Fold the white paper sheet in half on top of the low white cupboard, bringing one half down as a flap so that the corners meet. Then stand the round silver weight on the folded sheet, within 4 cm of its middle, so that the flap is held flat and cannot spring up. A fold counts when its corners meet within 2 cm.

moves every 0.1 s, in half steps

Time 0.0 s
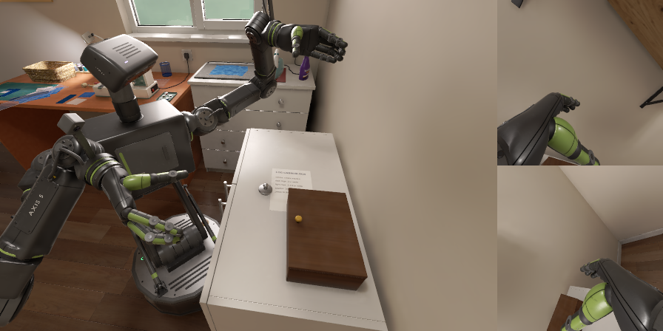C541 R467577315597522513508522403096t515488623i521606624m504606625r487607622l472604602e382608288 L541533395519522404402507482096t515512623i521394624m504394625r487393622l472396602e513585483

R499498498 L497498499
R499500498
hold
Re496498500 L499500498e508504494
R497500499 Le513508491
Re494496501 Le516508487
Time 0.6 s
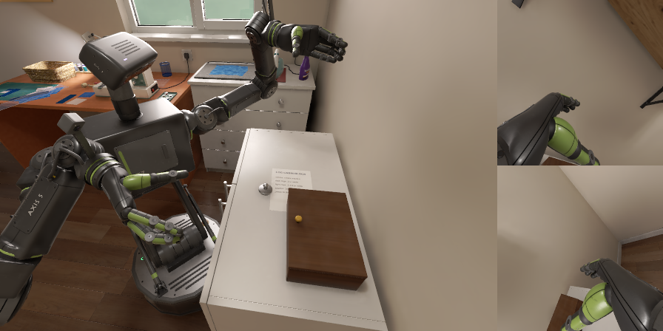C541 R467577316597522513508522403096t515488623i521606624m504606625r487607622l472604602e382608288 L541533396519522404402507482096t515512623i521394624m504394625r487393622l472396602e515586482

Re492496502 Le517510485
Re489494501 Le519510481
Re488494502 Le521514476
Re488492502 Le523516470
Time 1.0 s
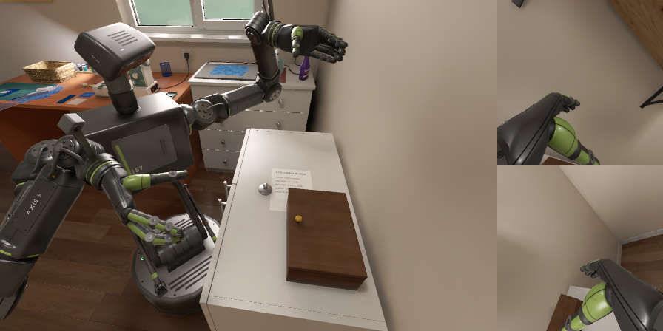C541 R467577316597521513508522403096t515488623i521606624m504606625r487607622l472604602e380607288 L540533395519522404402507482096t515512623i521394624m504394625r487393622l472396602e519588478

Re486492503 L499500498e524516468
R499500498e485490506 Le522516464
Re482490505 L499500498e520518460
Re483490506 Le516516460
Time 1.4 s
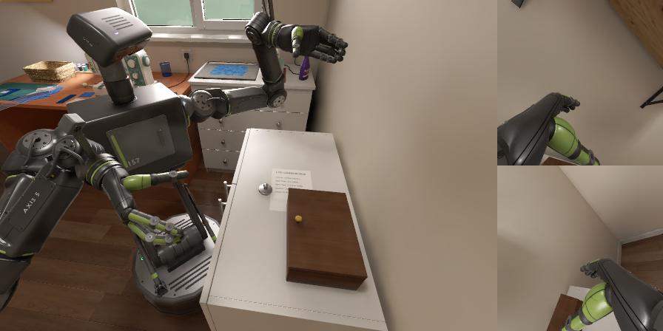C541 R467577315597521513508522403096t515488623i521606624m504606625r487607622l472604602e376604289 L541533395519522404402507482096t515512623i521394624m504394625r487393622l472396602e523591470

Re481490507 Le511514465
Re481488507 Le505512466
Re480488508 Le501512468
Re480486508 Le498512470
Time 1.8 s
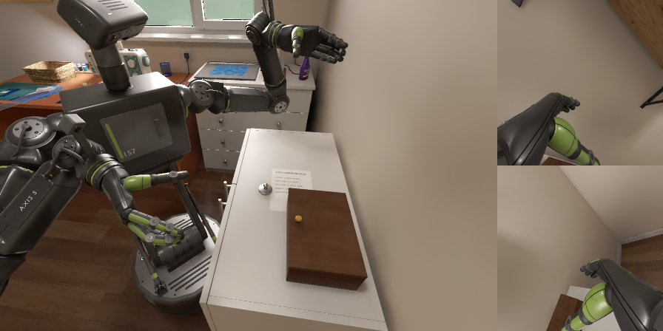C541 R467577315597522513508522403096t515488623i521606624m504606625r487607622l472604602e372602291 L541533395519522404402507482096t515512623i521394624m504394625r487393622l472396602e525594463

Re480486510 Le494512471
Re479486511 Le492510475
Re479484511 Le488510477
Re479482511 Le485510479
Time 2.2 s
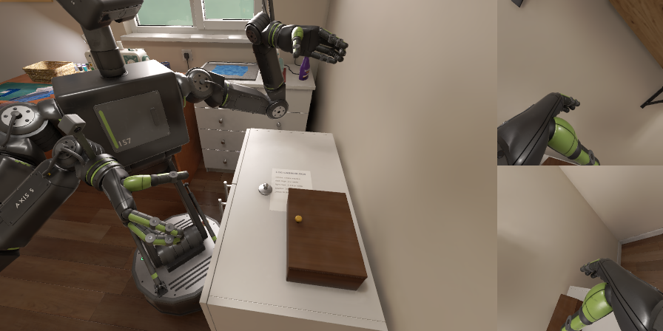C541 R467577315597521513508522403096t515488623i521606624m504606625r487607622l472604602e367599293 L541533395519522404402507482096t515512623i521394624m504394625r487393622l472396602e523597457

Re479482511 Le483508480
R497498499e480482513 Le479508481
Re483484511 L497498499e481506485
R497498499e487486509 Le484504490
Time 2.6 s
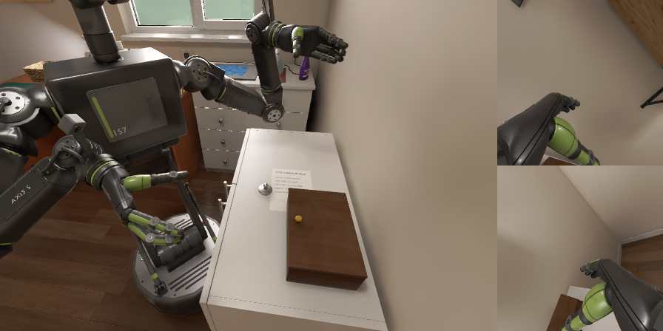C541 R467577315597521513508522403096t515488623i521606624m504606625r487607622l472604602e363595295 L541533395519522404402507482096t515512623i521394624m504394625r487393622l472396602e519598453

Re490490507 Le487502493
Re492490506 Le488500495
hold
Re496494502 L497496499e494498496
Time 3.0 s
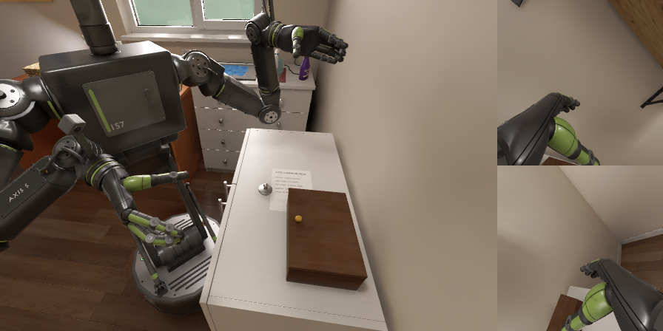C541 R467577315597521513508522403096t515488623i521606624m504606625r487607622l472604602e361593296 L541533395519522404402507482096t515512623i521394624m504394625r487393622l472396602e516599452

Le496498497
hold
hold
hold
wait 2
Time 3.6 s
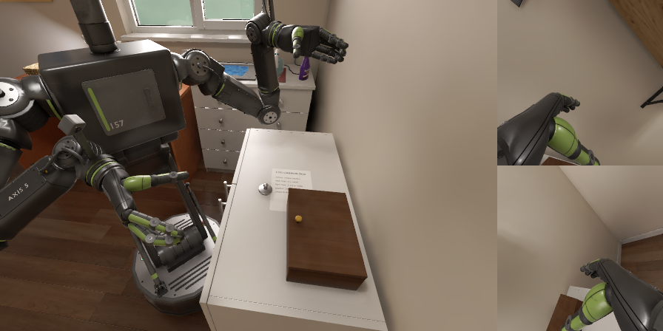C541 R467577315597521513508522403096t515488623i521606624m504606625r487607622l472604602e361593297 L541533395519522404402507482096t515512623i521394624m504394625r487393622l472396602e516599452

Li501500500r500513502l500503502
Li502500500m501500500r501546492l502524507
Li502500500m502500500r502561468l506556494
Lr502549450l507561465
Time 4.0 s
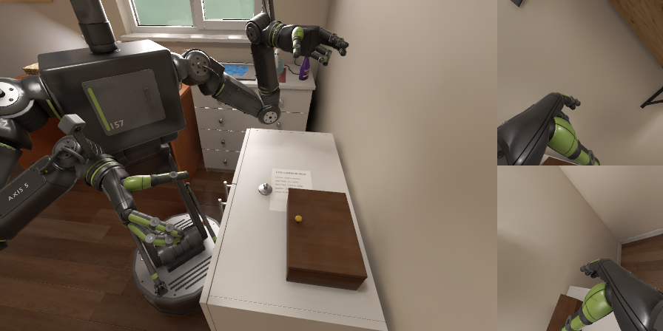C541 R467577315597521513508522403096t515488623i521606624m504606625r487607622l472604602e361593297 L541533395519522404402507482096t515512623i523395624m505394625r488450602l476440605e516599452

Lr502521458l504537454
Ll501509465
Ll500500488
Lr500500495l501499495
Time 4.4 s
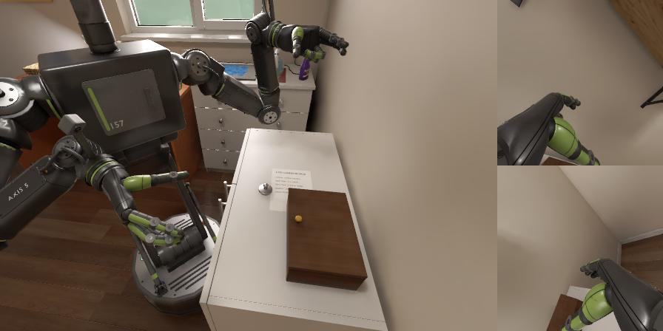C541 R467577315597521513508522403096t515488623i521606624m504606625r487607622l472604602e361593297 L541533395519522404402507482096t515512623i523394624m506394625r490460571l478462562e516599452

Rt509505502i500504498m500501500 Lr500500498l501500498
Rt540529500i501512494m500511498r500505499l500501499 Lr500500498
Rt558560485i504528483m500526493r498515494l497504497 Lr500500498l500500499
Rt547584465i505535474m500534486r497523488l493512491
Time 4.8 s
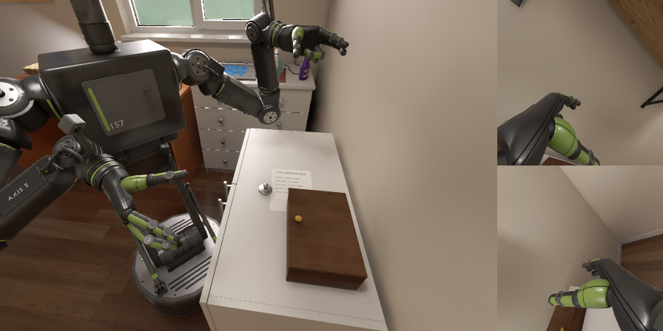C541 R467577315597521513508522403081t566528618i523623616m504625621r486617618l471605602e361593297 L541533395519522404402507482096t515512623i523394624m506394625r490461567l479461560e516599452

Rt506587453i505529476m500530483r496526484l489518485 Lr500499499
Rt482560465i502513487m501521484r497517488l491516485
Ri501505494r498514488l495508491
Ri500502497m500505495r499508492l498503496
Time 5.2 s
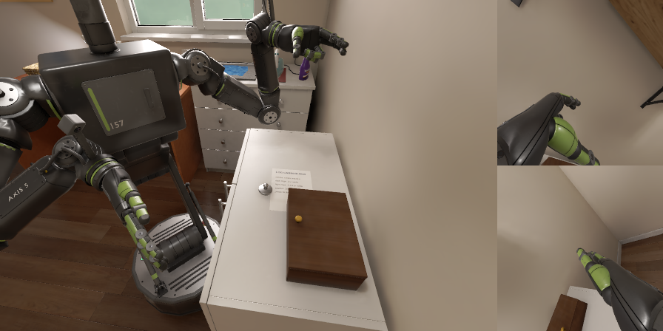C541 R467577315597521513508522403030t559602575i526643598m505652603r483642601l461622587e361593297 L541533395519522404402507482096t515512623i523394624m506394625r490460567l479461559e516599452

Rt495503499i500501498
R497498499497498504500 L498504501500504500500
R497500499495494507500t498501500 L498516501501510497500
R497502499489490513500t499501500 L496538500501520493500
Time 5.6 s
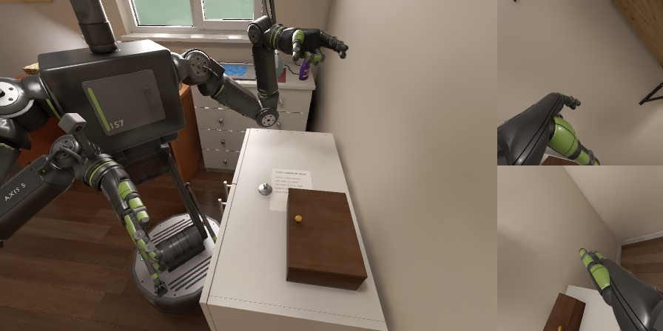C541 R467577315595526515510520403029t556604575i526643596m504653602r482645598l460623586e360591296 L541536395514522403401508488096t515512623i523394624m506394625r490460567l479461559e514602450

R497506499481484521500 L496562500502532490500
R496508497476476528500 L497582499501542488500
R498510496473472534500 L497594499502548486500
R499510498471472535500e498442479 L496598500503550485500
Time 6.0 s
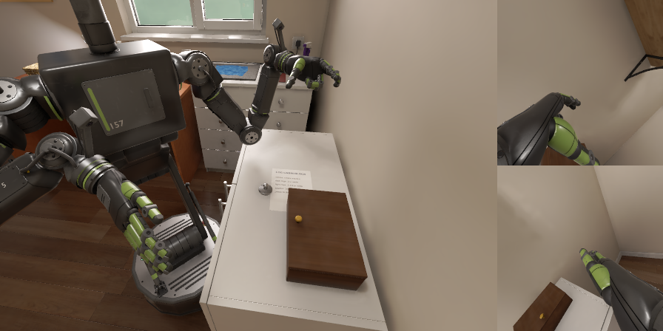C541 R466581315583549525525506403029t555604574i526643596m504653602r482645598l460623586e358583292 L539555395484523404403517520096t515512623i523394624m506394625r490460567l479461559e498618444

R500510500469472536500e505444479 L496596500504548482500
R500512500469472536500e509450482 L496590500510544477500
R500512500469472536500 L495582498517538471500
R499510503471472535500 L494572496523530466500e497500511
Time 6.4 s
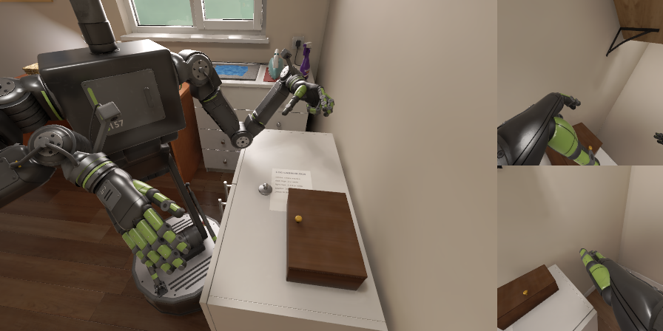C541 R466585315561575526545494411029t555604574i526643596m504653602r482645598l460623586e360572288 L538575395461536415419530550096t515512623i523394624m506394625r490460567l479461559e489623444

R499512503471472535500 L494566496527524461500
R501514502469472536500 L492562497530522458500
R502514504469470536500 L492562497530522458500
R500514504469470536500 L492562497528522459500
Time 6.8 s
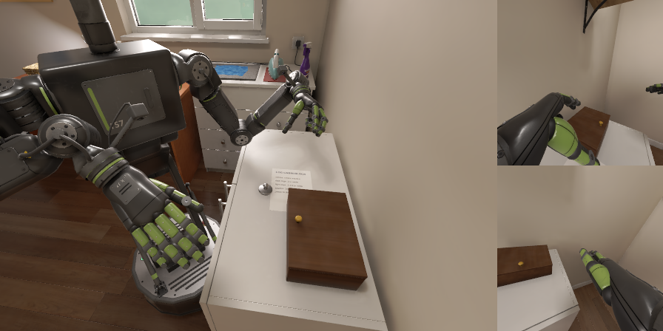C541 R465589315533593518566491425029t555604574i526643596m504653602r482645598l460623586e367564286 L536590395463564432440539570096t515512623i523394624m506394625r490460567l479461559e489622448

R500514504469472536500 L489564497530522458500
R499520503472472533500e538468499 L489562497529522456500
R499530503473468527500 L489562497527522457500
R495548503479462520500 L488560495528520459500
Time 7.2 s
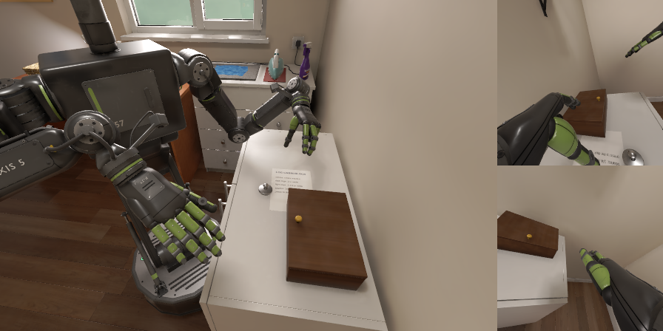C541 R465595315508600502583495445029t555604574i526643596m504653602r482645598l460623586e375558286 L535605395477586454465538586096t515512623i523394624m506394625r490460567l479461559e487622453

R490568503485458510500 L490558494528520459500e485502514
R486586498490452503500 L491550496527522457500e489500514
R486596498496448497500 L493544495527522457500e491496518
R490592498499446494500 L495542496528522459500e493494522
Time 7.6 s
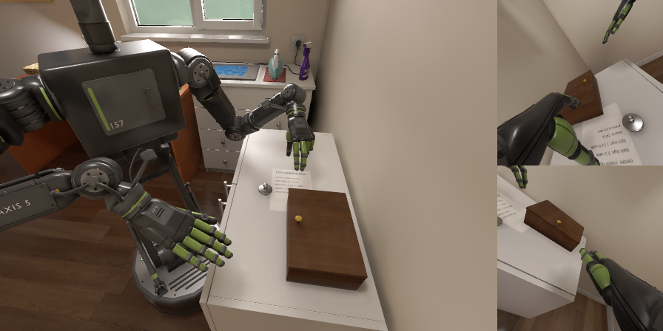C541 R463614315505600499598495479029t555604574i526643596m504653602r482645598l460623586e368565287 L535617394501597475491525596096t515512623i523394624m506394625r490460567l479461559e484622457

R493582499499446494500 L497538495528522459500e493494522
R497568499499450494500 L496534497525520462500e492496520
R500556500499456494500 L496530497523516466500
R500538500500468496500 L497522499516512474500
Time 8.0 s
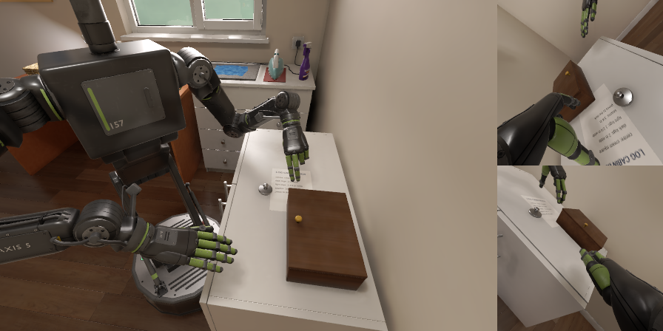C541 R463628315509600501599491511029t555604574i526643596m504653602r482645598l460623586e363569288 L536624394523597490508509599096t515512623i523394624m506394625r490460567l479461559e482621461

R497522499501480497500 L497512499510508484500
R497510499499490498500 L498504501505504493500
L498500501503502496500
hold
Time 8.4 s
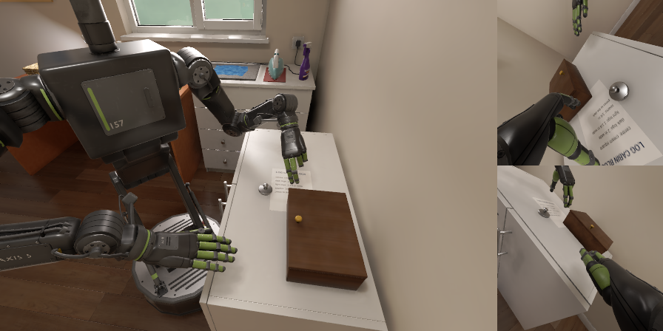C541 R463631315510599502597490521029t555604574i526643596m504653602r482645598l460623586e363570288 L536626394530595494512502599096t515512623i523394624m506394625r490460567l479461559e482620463

hold
hold
hold
R496496502 L496496500
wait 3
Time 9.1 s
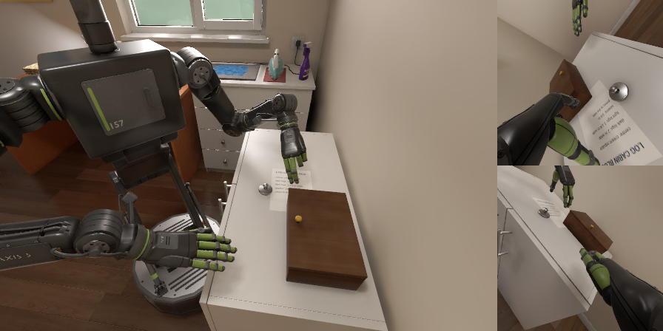C541 R462631315510599502597490521029t555604574i526643596m504653602r482645598l460623586e363570288 L535626394530595494512503599096t515512623i523394624m506394625r490460567l479461559e482620463

L499502503500500504500
L499510503500500509500
L503522505502500517500
L504534507506502524500
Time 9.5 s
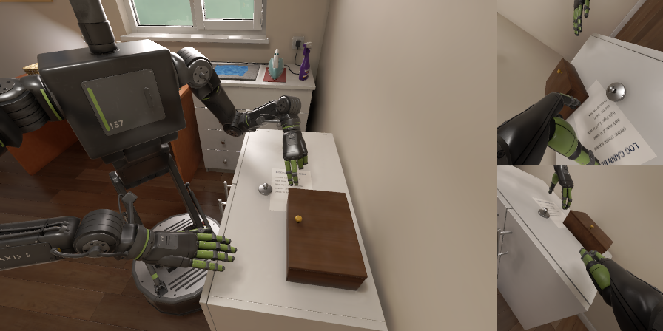C541 R462631315510599502597490521029t555604574i526643596m504653602r482645598l460623586e363570288 L536630395521598495512503599096t515512623i523394624m506394625r490460567l479461559e483620462

L504540507505502527500
L503540505504500525500
L500534504504500516500
L499526503502500508500
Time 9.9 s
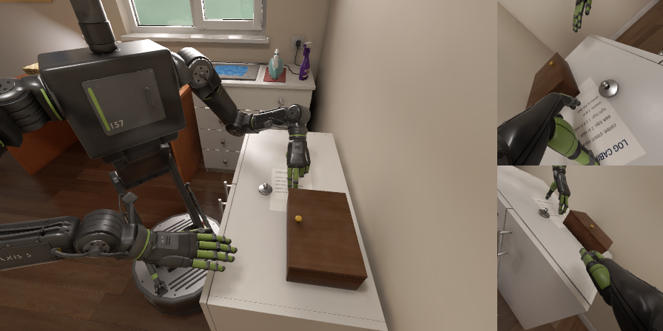C541 R462631315510599502597490521029t555604574i526643596m504653602r482645598l460623586e363570288 L536639396506600498513501599096t515512623i523394624m506394625r490460567l479461559e485620461

L498516501
L498508501
hold
hold
hold
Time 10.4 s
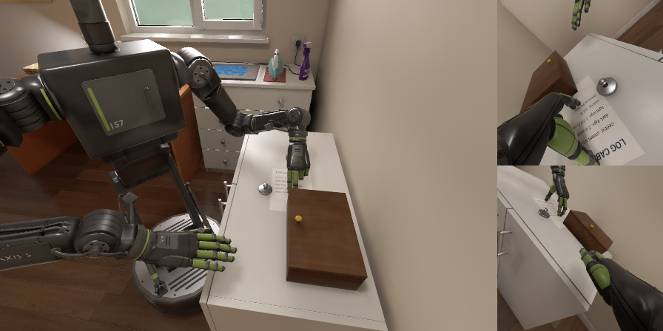C541 R462631315510599502597490521029t555604574i526643596m504653602r482645598l460623586e363570288 L536641396505600498512501599096t515512623i523394624m506394625r490460567l479461559e485620461

L498502501
L498504501
L498504501
hold
hold
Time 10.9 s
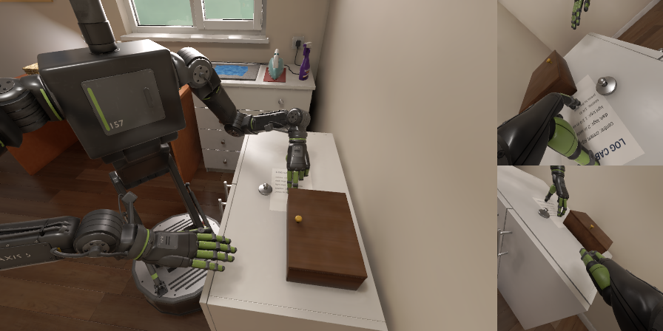C541 R462631315510599502597490521029t555604574i526643596m504653602r482645598l460623586e363570288 L536642396505600498512502599096t515512623i523394624m506394625r490460567l479461559e484620461

L498502501
hold
L498504501
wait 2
L501504506m501499500
L504504512
L508504520e499500503
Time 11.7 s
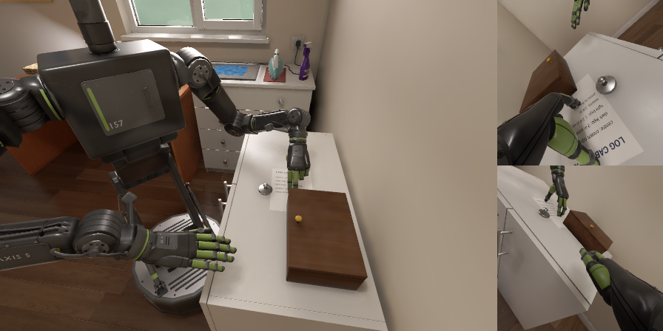C541 R462631315510599502597490521029t555604574i526643596m504653602r482645598l460623586e363570288 L537642397505600498512501599096t516511623i523394624m507392625r490460567l479461559e484620462

L515504528e500498504
L518502536m499502501
L521502541
L520504544t500504499m499502501
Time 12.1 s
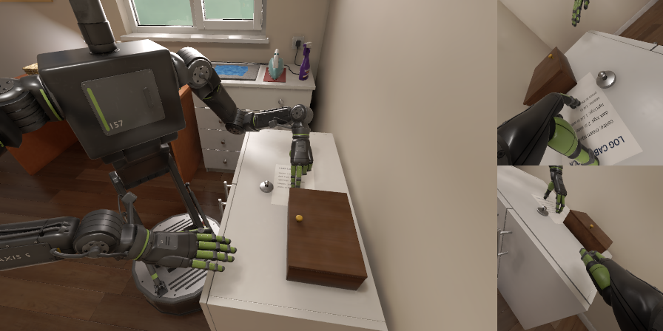C541 R462631315510599502597490521029t555604574i526643596m504653602r482645598l460623586e363570288 L541642404505600498512501599096t515509624i523394624m507392625r490460567l479461559e485619464

L520504544
L520504539t500505498
L516504532m499502500
L510504524t501504499
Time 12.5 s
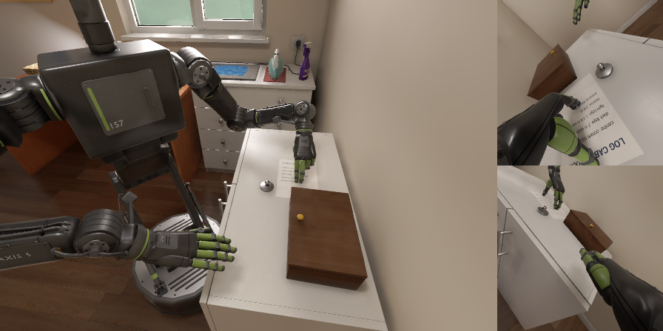C541 R462631315510599502597490521029t555604574i526643596m504653602r482645598l460623586e363570288 L545642411505600497512502599096t514511623i523394624m506395625r490460567l479461559e486617466

L506502517t501504499
L503496510t501504499
L499488503502500499500m500499500
L495474491499500494500t500501500
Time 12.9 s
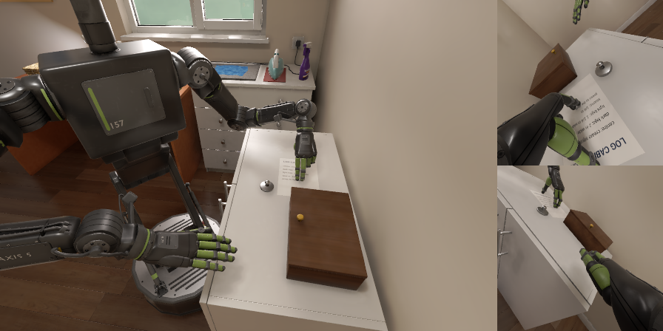C541 R462631315510599502597490521029t555604574i526643596m504653602r482645598l460623586e363570288 L546640413506600498512501599096t515515622i523394624m506395625r490460567l479461559e486616467

L494462483498500488500t500498501
L492462475496500484500
L490466471497500481500t500498501
L492476475498500483500
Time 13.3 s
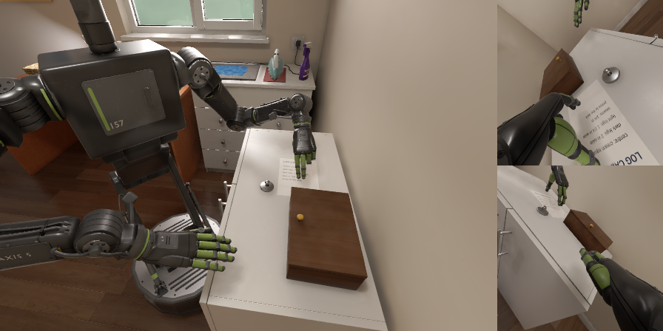C541 R462631315510599502597490521029t555604574i526643596m504653602r482645598l460623586e363570288 L545633407518598496513502599096t516513623i523394624m506394625r490460567l479461559e486617467

R498498501 L494486483496500488500
L495492491497500495500
hold
hold
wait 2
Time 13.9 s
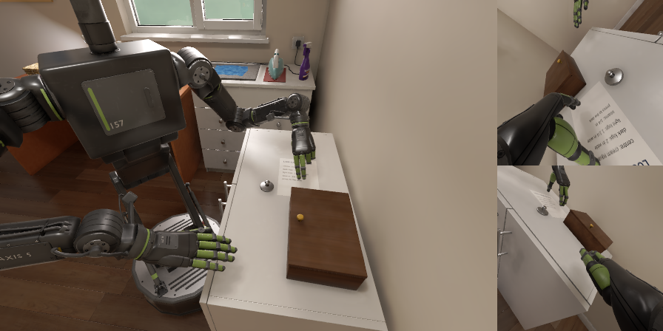C541 R462631315510599502597490521029t555604574i526643596m504653602r482645598l460623586e363570288 L544632405521598495513503599096t516512623i523394624m506394625r490460567l479461559e484617467

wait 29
L497502499501500502500
L499508498501500506500
L500514496502502512500
L500520491505504518500e521498485
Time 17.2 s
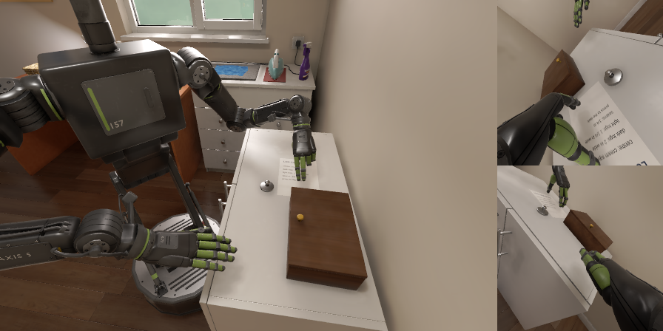C541 R462631315510599502597490521029t555604574i526643596m504653602r482645598l460623586e363570288 L544634405517599495513502599096t516512623i523394624m506394625r490460567l479461559e486617466

L500526491505504518500
L499526494503504514500
L498522496502502508500
L497516499500500504500
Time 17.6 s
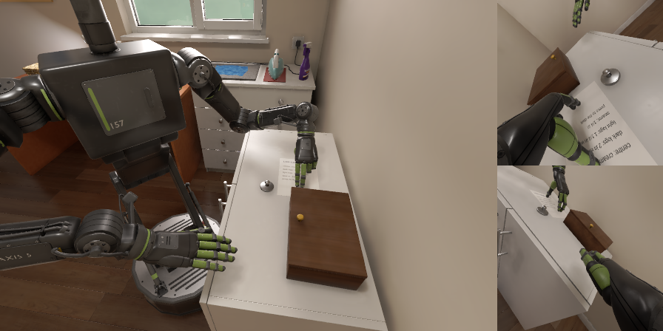C541 R463631315510599502597490521029t555604574i526643596m504653602r482645598l460623586e363570288 L544640403506600498516501599096t516512623i523394624m506394625r490460567l479461559e489617463

L497510499
L497506499
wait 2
Lm500499500
Lt499499500
L498502501
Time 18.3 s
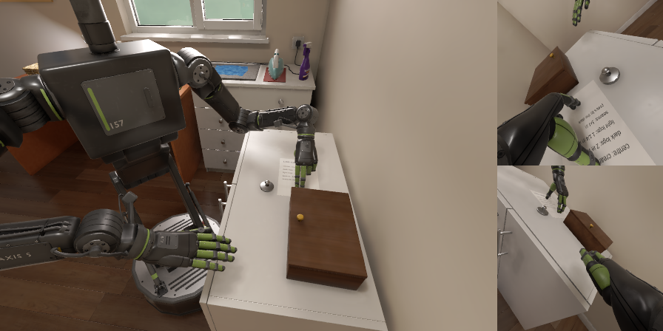C541 R462631315510599502597490521029t555604574i526643596m504653602r482645598l460623586e363570288 L544642403505600497515502599096t515513623i523394624m506394625r490460567l479461559e489617463

hold
Lm501499500
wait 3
Lt500497501i500501500m500501500
Lt500482502i500515501m500512500
hold
